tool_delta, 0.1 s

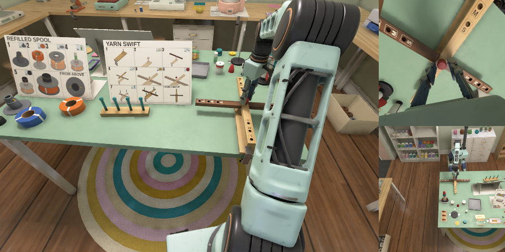R 258 495 625, -1 100 0, -73 -1 -68, 36. Base. Camera 597, 0 74 68, 100 0 0

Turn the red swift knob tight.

R500500500500500441500 B500500500
